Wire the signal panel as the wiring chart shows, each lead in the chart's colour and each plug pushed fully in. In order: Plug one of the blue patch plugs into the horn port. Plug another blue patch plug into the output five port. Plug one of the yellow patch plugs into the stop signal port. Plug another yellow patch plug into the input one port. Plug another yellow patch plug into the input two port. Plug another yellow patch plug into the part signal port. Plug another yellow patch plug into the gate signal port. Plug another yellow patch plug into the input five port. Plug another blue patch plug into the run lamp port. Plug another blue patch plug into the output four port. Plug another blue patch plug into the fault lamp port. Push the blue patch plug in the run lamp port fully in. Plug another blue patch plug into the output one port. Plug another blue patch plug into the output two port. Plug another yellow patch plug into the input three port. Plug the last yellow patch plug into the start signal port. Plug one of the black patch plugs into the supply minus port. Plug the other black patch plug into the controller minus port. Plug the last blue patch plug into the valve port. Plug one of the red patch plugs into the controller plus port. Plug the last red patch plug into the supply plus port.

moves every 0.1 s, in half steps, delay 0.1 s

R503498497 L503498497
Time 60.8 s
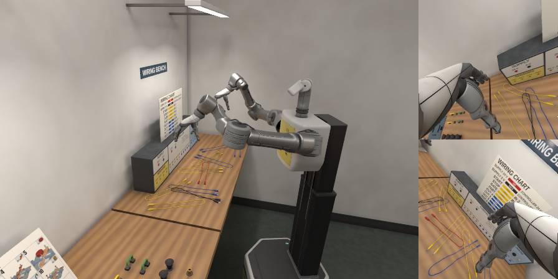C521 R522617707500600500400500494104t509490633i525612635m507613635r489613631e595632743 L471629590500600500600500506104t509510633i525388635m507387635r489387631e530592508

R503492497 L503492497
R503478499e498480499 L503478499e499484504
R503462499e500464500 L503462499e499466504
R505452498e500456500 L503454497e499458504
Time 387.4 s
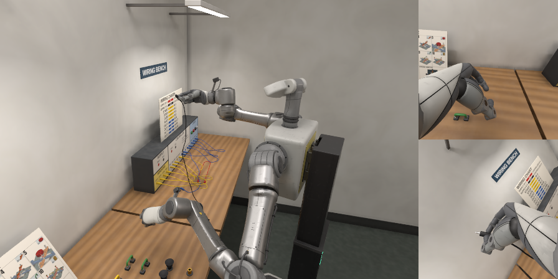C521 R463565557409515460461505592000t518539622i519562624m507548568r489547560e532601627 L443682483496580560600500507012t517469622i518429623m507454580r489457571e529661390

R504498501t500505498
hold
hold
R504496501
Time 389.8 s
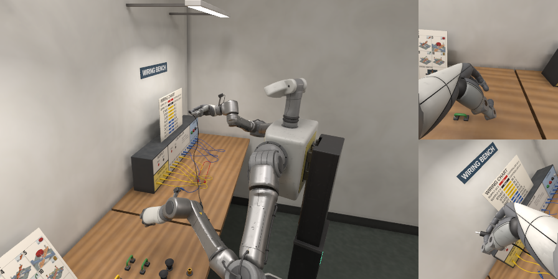C521 R476605614412526460461510592000t518540622i519562623m507548568r489547561e588638655 L443682483496580560600500507012t517469622i518429623m507454580r489457571e529661390

R498606546504498484500t500507498i501492497m500500499e558528500
R492608540504498482500t500509497i501491496
R484608530504500482500t501510496i502490495
R479608522504502482500t500511496i502490495r500500499e505528487
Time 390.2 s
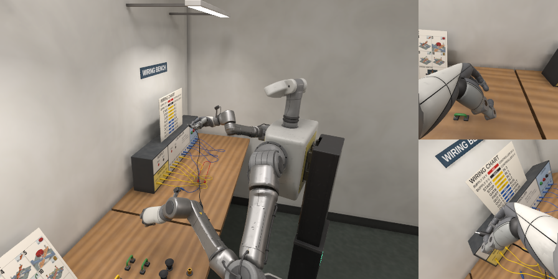C521 R473630623417538459461513591000t518540622i519562624m507548568r489547561e598645654 L443682483496580560600500507012t517469622i518429623m507454580r489457571e529662390

R475608516505510474500t500511496i502489495
R472606513507522469500t500511496
R467606507507534464500t500511496e420526468
R464604506505542463500t500511496e405524458
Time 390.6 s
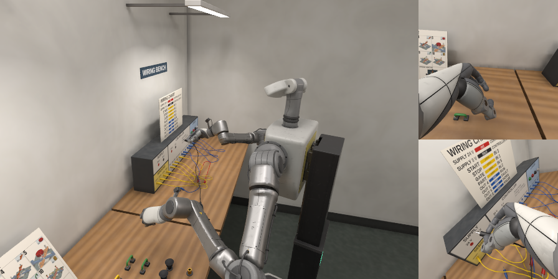C521 R466658627423560476483516597000t518540622i519561624m507548568r489547560e588651649 L443682483496580560600500507012t517469622i518429623m507454580r489457571e529662390

R457602507503544465500t500511495e396524448
R449596511500544466500t500512495e390518440
R434586516497546469500t500511495e382508428
R425572519495544473500t500511496e377494422
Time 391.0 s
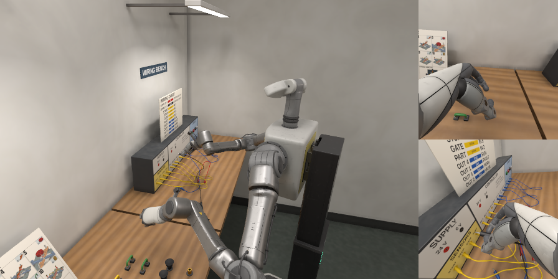C521 R453680631436577498519518597000t518540622i519561624m507548568r489547560e565655636 L443682483496580560600500507012t517469622i518429623m507454580r489457571e529661390

R427550518496530483500t500511496
R436526517498516493500t500511496
R455510513t500511495
R471502510t500511495
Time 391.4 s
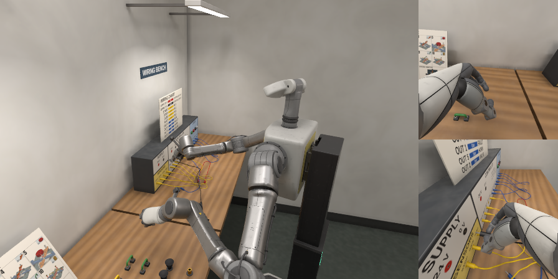C521 R440687635441581503530518594000t518540622i519561624m507548568r489547560e549652625 L443682483496580560600500507012t517469622i518429623m507454580r489457571e529662390

R485498507t500511496
R494498504t500511496
R498498499t500510496i502491495
Rt500506498i501494497
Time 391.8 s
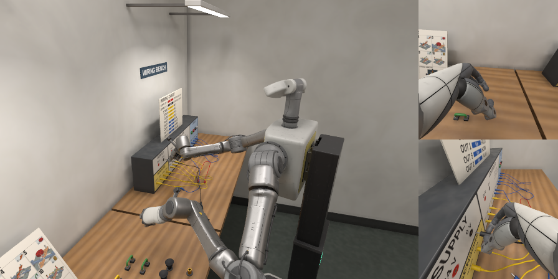C521 R438687635441581504530518594000t518540622i519561624m507548568r489547560e547651624 L443682483496580560600500507012t517469622i518429623m507454580r489457571e529662390

Rt500505498i501495498
Rt500505498m500500501r500500501
Rt500505499
Rt500505498
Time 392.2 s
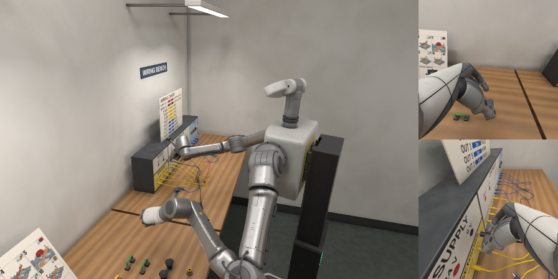C521 R438687635441581504530518594000t518540622i519562624m507548568r489547561e547651624 L443682483496580560600500507012t517469622i518429623m507454580r489457571e529662390

R502496501t500505498
R497494501500502496500t500505498
R494492500497502490500
R492494499496500492500
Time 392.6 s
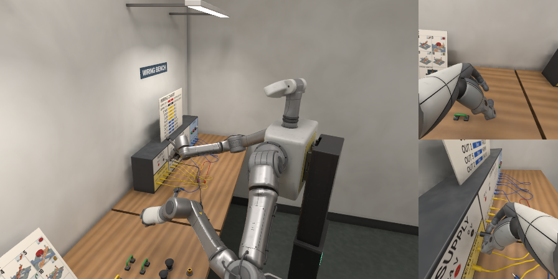C521 R437687635444583503531517593000t518539622i519562624m507548568r489547561e545649622 L443682483496580560600500507012t517469622i518429623m507454580r489457571e529662390

R495498502
R497498503
R497498501
hold
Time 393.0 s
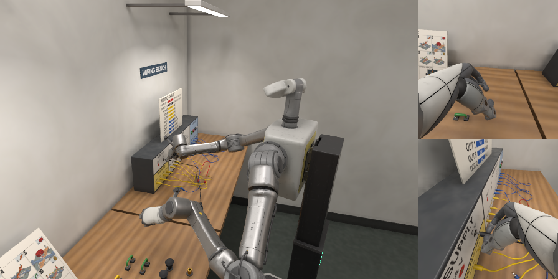C521 R436687636445583503532518593000t518539622i519562624m507548568r489547561e543648621 L443682483496580560600500507012t517469622i518429623m507454580r489457571e529662390

R500498500
hold
R502496501
hold
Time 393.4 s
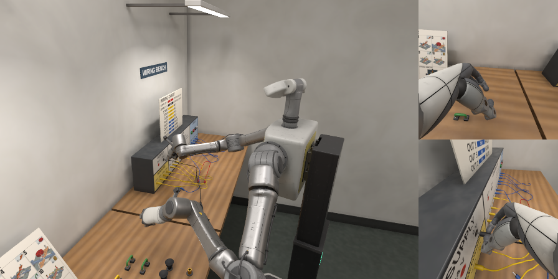C521 R435686635445583503532518593000t518539622i519562624m507548568r489547561e543648621 L443682483496580560600500507012t517469622i518429623m507454580r489457571e529662390

R501496503
hold
hold
hold
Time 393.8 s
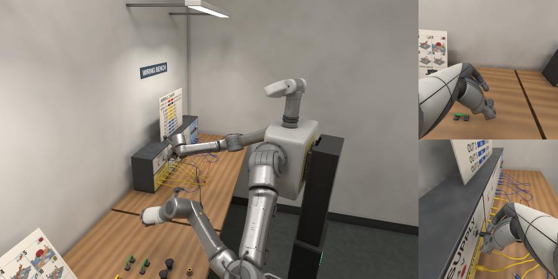C521 R435686636445583503532518593000t518540622i519562624m507548568r489547561e542648621 L443682483496580560600500507012t517469622i518429623m507454580r489457571e529662390

hold
Rt500507498i501493497
Rt501511496i502490495m500500501
R499498502t500512496i502488494
R497498503t500512496m500500499
R492498504t501514495i503487493
R490498505t501517493i503485492e483484494
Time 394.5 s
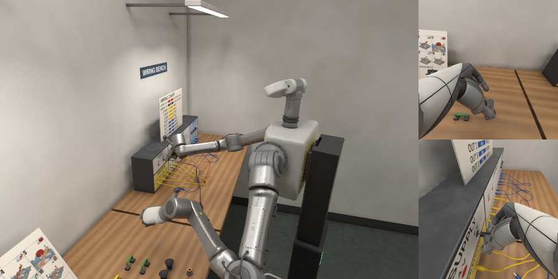C521 R434686636445583503532518593000t518540622i520561623m507548568r489547561e542647620 L443682483496580560600500507012t517469622i518429623m507454580r489457571e529662390

R488498504t501519492i503482490
R488496504t502521490i503480488
R488498504500500500500t502524488i504478486r500500499
Rt503526486i506476484
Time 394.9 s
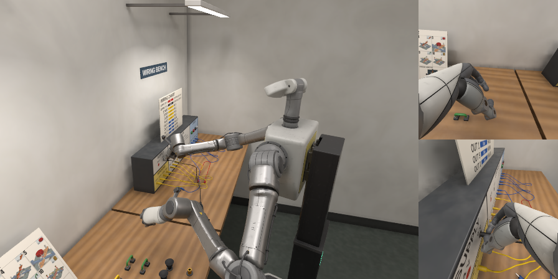C521 R432686637445584503532518593000t518540622i519561623m507548568r489547561e540645619 L443682483496580560600500507012t517469622i518429623m507454580r489457571e529662390

R495498502t503526486i505476484
Rt503526486
Rt503526487
Rt503526487
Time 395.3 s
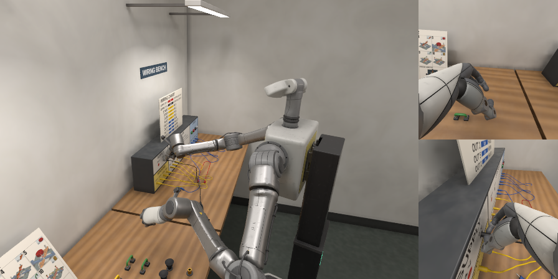C521 R432686637445584503532517593000t518540622i519561623m507548568r489547560e539645619 L443682483496580560600500507012t517469622i518429623m507454580r489457571e529662390

Rt503526486
Rt503526486
Rt502520491i504481489
R499496502t500507498i501493497
R502496501t500499500i501500500
R504496500i500501500
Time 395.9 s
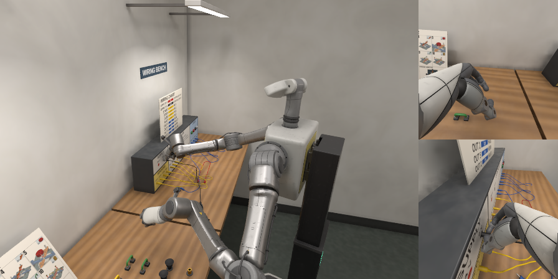C521 R432686637445584503532517593000t518540622i519561623m507548568r489547560e540645619 L443682483496580560600500507012t517469622i518429623m507454580r489457571e529661390

Rt500499500i500501500
R504496500t500499500i500501500
R506490500t500497500i500503500
R514470503t499493500i499508500m500499504r500499503
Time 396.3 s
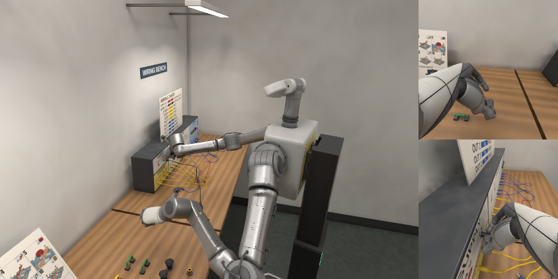C521 R432686636445584503532517593001t518538622i519563624m507548568r489547560e540645620 L443682483496580560600500507012t517469622i518429623m507454580r489457571e529661390

R526454503500498500500t499493500m500498507r500499505
R551456495502490501500m500498508r500499507
R576468486502480501500m500500507r500499506e567518559
R590480482502464501500t500499500m500501505r500499505e590520572
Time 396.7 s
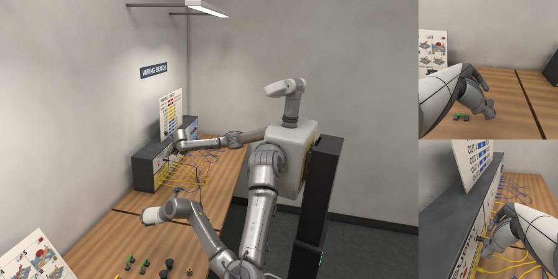C521 R442677635445583500524516596011t516531622i518571624m507546577r489545567e549647629 L443682483496580560600500507012t517469622i518429623m507454580r489457571e529661390

R594490477504448500500r500498504e607518574
R593498473504442501500e615510571
R592502470504442501500m499500501e615502562
R587510462504442501500e611500550
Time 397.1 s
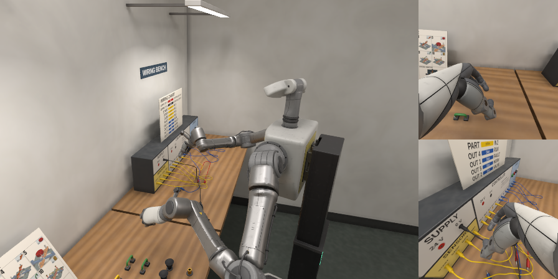C521 R462676629447583481485512598012t516531622i518571624m507547579r489543571e574650644 L443682483496580560600500507012t517469622i518429623m507454580r489457571e529661390

R578518450503442503500m500500501e603500538
R567530442502440505500e590500527
R554538435500440504500e574500519
R545544431500442504500e557500513
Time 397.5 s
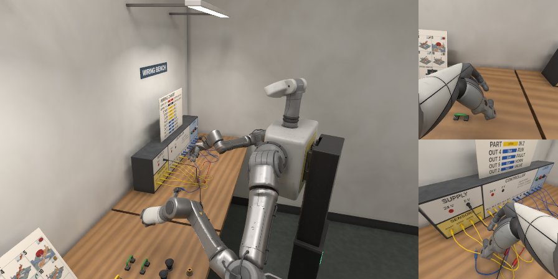C521 R476681617456583465449508585012t516531622i518571624m507547580r489543571e593650650 L443682483496580560600500507012t517469622i518429623m507454580r489457571e529661390

R540548427500442504500e544498508
R538548427500440506500e534496506
R537548429498442506500e522492508
R535550428498442506500e507488509
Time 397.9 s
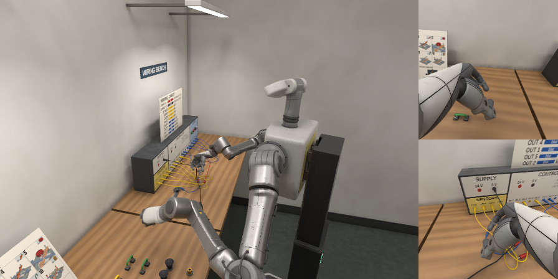C521 R484691601471582450417505556012t516531622i518571624m507547580r489543571e600649652 L443682483496580560600500507012t517469622i518429623m507454580r489457571e529662390

R534554432498442506500e492480510
R529564440498442506500
R523574451496444505500
R514572469497454503500
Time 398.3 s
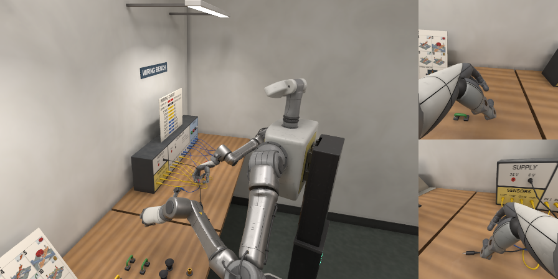C521 R492704586492581442401502516012t516531622i518571624m507547580r489543571e596645654 L443682483496580560600500507012t517469622i518429623m507454580r489457571e529662390

R507564488497466503500
R503548499499482502500
R501532503500494500500
R504516500
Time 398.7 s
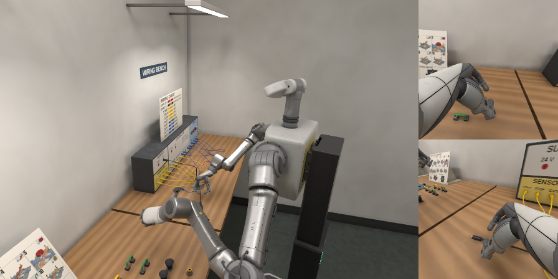C521 R493717583503580440400500495012t516531622i518571624m507547580r489543571e587641654 L443682483496580560600500507012t517469622i518429623m507454580r489457571e529662390

hold
hold
hold
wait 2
R500500500
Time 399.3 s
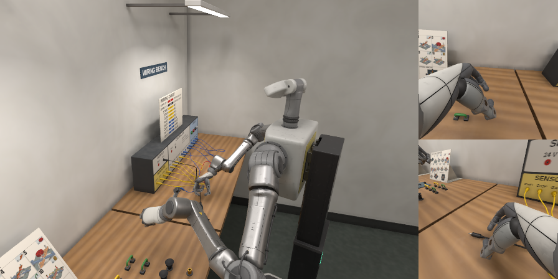C521 R493718583503580440400500495012t516531622i518571624m507547580r489543571e587641654 L443682483496580560600500507012t517469622i518429623m507454580r489457571e529662390

R501500498
hold
hold
hold
R499502487
